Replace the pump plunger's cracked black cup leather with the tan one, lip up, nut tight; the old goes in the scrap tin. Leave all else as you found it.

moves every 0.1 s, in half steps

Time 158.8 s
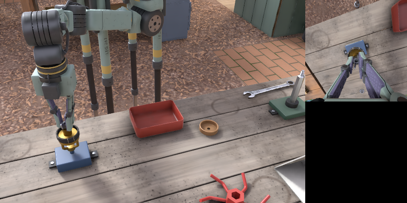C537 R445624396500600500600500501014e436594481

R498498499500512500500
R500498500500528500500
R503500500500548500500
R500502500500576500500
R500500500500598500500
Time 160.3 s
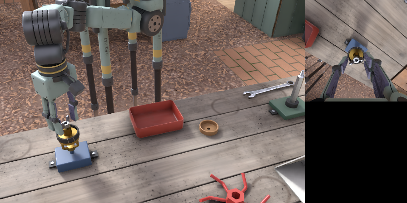C537 R445624396500600500432500426046e436590482

R501500498500614500500
R500500500500612500500
R500500500500612500500
R501500498500614500500
R500500500500614500500
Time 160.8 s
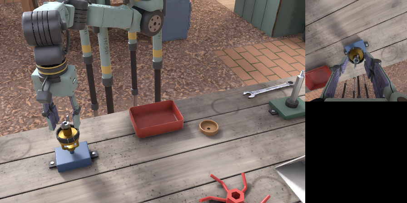C537 R445624396500600500401500517046e437588482

R500500500500614500500
R498500499499614502500
R498500499499614502500
R500500500498614499500
R500500500498612499500
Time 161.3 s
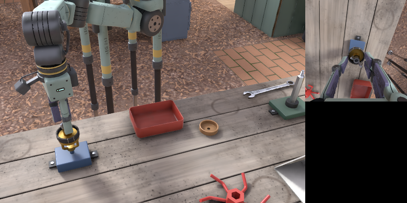C537 R445624396500600500461500592046e437586483

R498500499500614500500
R500500500500614500500
R499500502500614500500
R499500502500612500500
R500498500500602500500
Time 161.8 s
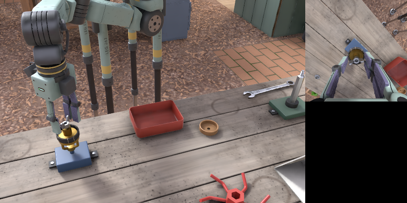C537 R445624396500600500556500583046e438584484

R500498500500588500500
R499500502500564500500
R500502500500542500500
R500500500500520500500
hold
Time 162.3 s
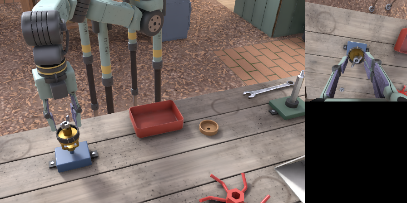C537 R445624396500600500590500544046e439582484

hold
hold
R500500500500500500460
R500500500500498500460
R500500500500498500460
R500500500500498500460
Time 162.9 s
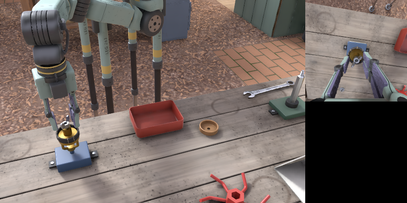C537 R445624396500600500589500545034e439582484

R500500500500494500466
R498500499500484500500
R496500495500464500500
R500500497500442500500
R500500497500416500500
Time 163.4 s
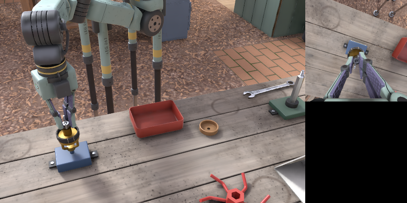C537 R445624396500600500577500564014e439583484

R500500497500398500500
R501500498500390500500
R501500498500386500500
R501500498500386500500
R501500498500386500500
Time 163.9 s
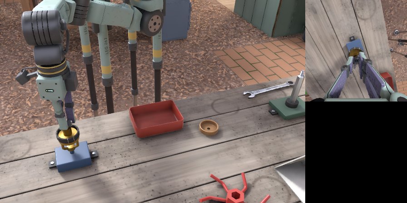C537 R445624396500600500493500600014e438585483

R500500500500388500500
R502500501501386498500
R502500501500388500500
R502500501500386500500
R502500501500388500500
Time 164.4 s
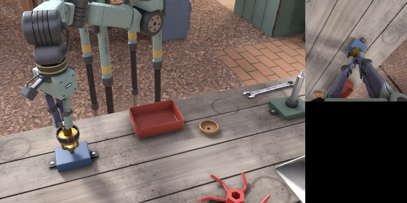C537 R445624396500600499413500549014e437587483

R502500501502388501500
R499500502502388501500
R499500502500390500500
R499500502500386500500
R499500502502388501500
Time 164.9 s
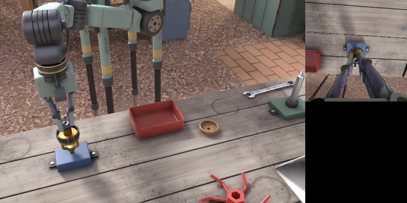C537 R445624396500600499411500454014e436589482

R499500502502388501500
R499500502502390501500
R499500502500386500500
R497500500500388500500
R497500500500386500500
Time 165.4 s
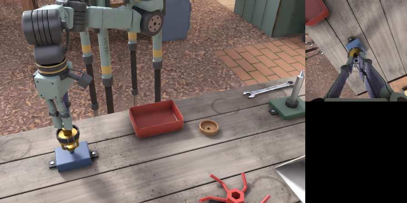C537 R445624396500600500490500401014e436591482

R497500500500388500500
R497500500500388500500
R498500499502390501500
R498500499502388501500
R498500499500390500500
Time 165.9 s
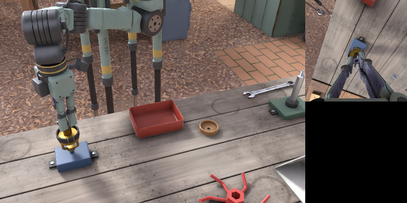C537 R445624396500600500577500436014e436592481

R498500499500398500500
R498500499500416500500
R498500499500438500500
R498500499500458500500
R498500499500480500500
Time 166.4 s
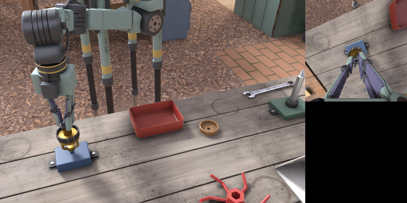C537 R445624396500600500600500497014e436593481

hold
hold
R498500499500506500532
R498500499500512500500
R498502499500532500500
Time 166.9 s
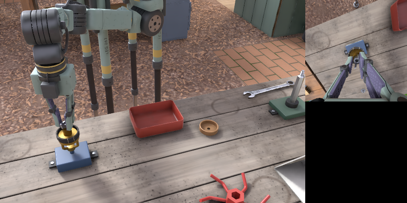C537 R444624396500600500600500497021e436593481

R503502500500554500500
R503500500500582500500
R502498501500604500500
R500500500500616500500
R500500500500618500500
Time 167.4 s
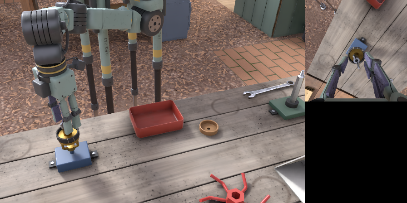C537 R445624396500600500572500431046e436592481

R500500500500618500500
R502500501500618500500
R500500500499618502500
R500500500499618502500
R500500500500616500500
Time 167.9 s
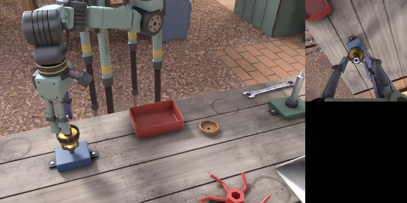C537 R445624396499600500477500403046e436590482

R500500500498616499500e498500499
R501500498498610499500
R500500500500596500500
R500500500500572500500
R500498500500546500500
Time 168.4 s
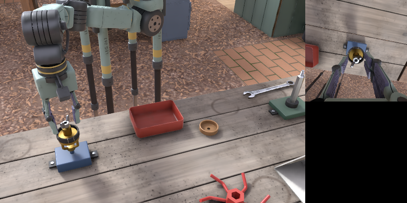C537 R445624396500600500410500456046e436590482

R500500500500524500500
hold
hold
hold
R500500500500498500460
R500500500500498500460
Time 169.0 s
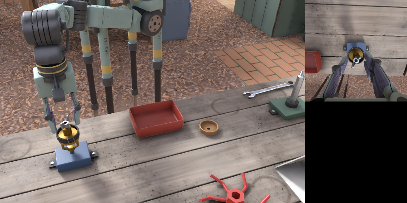C537 R445624396500600500406500466046e437590482

R502500501500498500460
R502500501500498500460
R500500500500494500464
R500500500500484500500
R502500501500464500500
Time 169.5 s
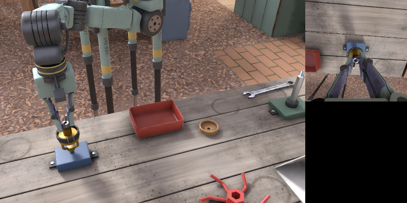C537 R445624396500600500408500460015e436590482

R500498500500442500500
R500498500500414500500
R500498500500396500500
R499498502500386500500
R499498502500384500500
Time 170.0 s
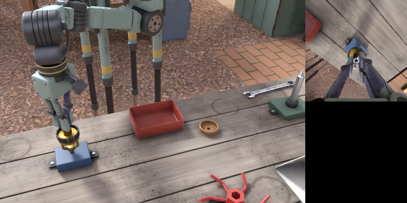C537 R445624396500600500459500409014e436591482

R500498500500380500500
R498498499500382500500
R498498499500384500500
R498498499500388500500
R498498499500398500500
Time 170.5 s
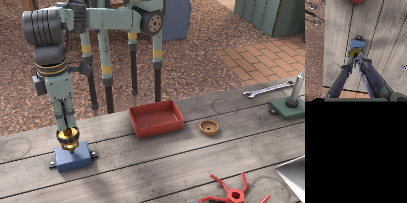C537 R445624396500600500558500419014e436592481

R498496499500420500500
R500498500500442500500
R500498500500460500500
R500498500500480500500
hold
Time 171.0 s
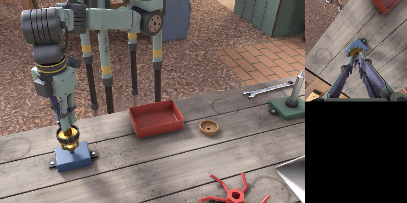C537 R445623396500600500589500454014e436592481

hold
hold
R500488500
R502478501
R512476511500504500500
R524486522500508500500
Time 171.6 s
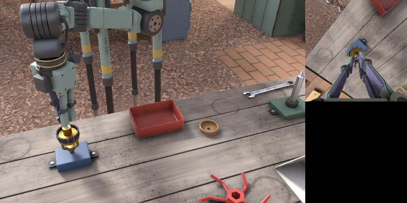C537 R446620397500600500589500454014e437591481

R534506532500520500500
R542524540500530500500e467494533
R546540543501536498500e465496539
R546546543501538498500
R542552540501540498500
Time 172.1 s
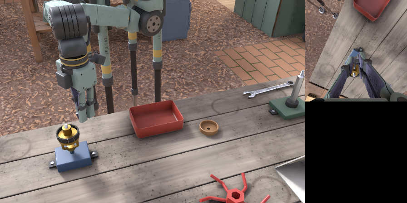C537 R456626407499600500574500433014e429590489

R542556540501542498500
R538558537501540498500
R535558533501540498500
R530558527501538498500
R524554522498534499500
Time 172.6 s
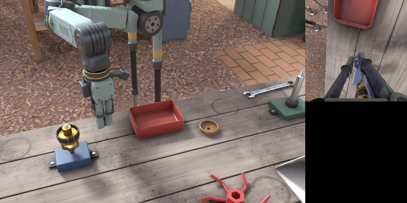C537 R466641415500600500546500411014e423595494

R519554518500528500500
R517552514500522500500
R509548509500512500500
R502542504500506500500
R500528500
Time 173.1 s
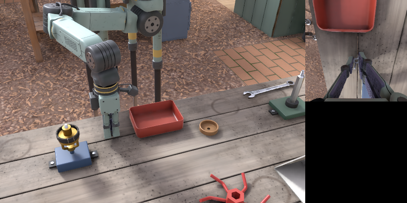C537 R469654419499600500531500405014e421599495

R500518500
R502508501
hold
hold
hold
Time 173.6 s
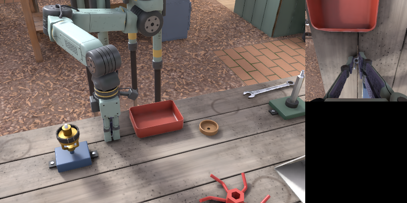C537 R469656419500600500531500405014e421600495

R500500500500500500522
hold
hold
hold
hold
